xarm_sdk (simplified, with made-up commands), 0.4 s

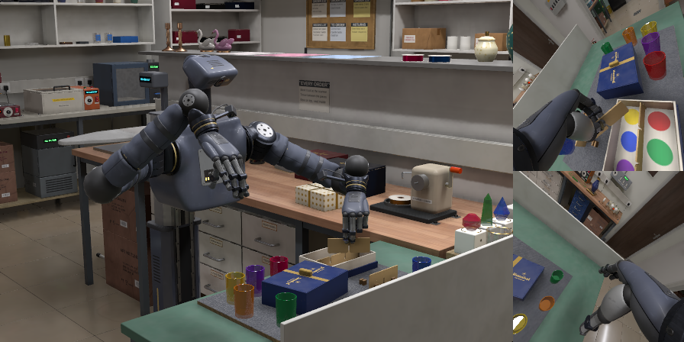R 548 -308 356, 0 0 -100, 100 0 0, 96, tips 15 -12 123, 21 106 124, 4 106 125, -13 107 122, -28 104 102. L 533 157 125, 3 -4 -100, -62 79 -5, 0, tips 17 -44 122, 22 -58 124, 4 -55 123, -10 -40 66, -21 -39 59. Base. Camera 1796 -1343 737, -73 66 -21, 67 74 -1
right.set_servo_cartesian([548.4, -307.7, 355.8, -179.9, 0.0, 90.0])
right.set_gripper_position(850)
right.move_thumb(14.9, -12.0, 123.1)
right.move_index(21.1, 105.6, 124.2)
right.move_middle(3.9, 106.3, 125.3)
right.move_ring(-12.5, 106.7, 121.6)
right.move_little(-28.2, 104.4, 102.2)
left.set_servo_cartesian([532.7, 157.0, 125.0, -177.3, -0.1, -141.8])
left.set_gripper_position(0)
left.move_thumb(16.7, -44.1, 122.2)
left.move_index(21.6, -57.5, 124.0)
left.move_middle(4.1, -55.4, 123.1)
left.move_ring(-9.8, -40.1, 65.9)
left.move_little(-20.9, -38.9, 59.3)
base.move(0.0, 0.0, 0.0)

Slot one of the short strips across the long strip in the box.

right.set_servo_cartesian([548.5, -307.7, 355.8, -179.9, 0.0, 90.0])
left.set_servo_cartesian([506.1, 152.1, 124.3, -176.4, -0.6, -159.8])
left.move_thumb(18.2, -59.2, 115.3)
left.move_index(20.9, -49.5, 121.0)
left.move_middle(4.1, -49.6, 119.6)
left.move_ring(-9.9, -40.1, 66.0)
left.move_little(-20.6, -38.8, 59.2)
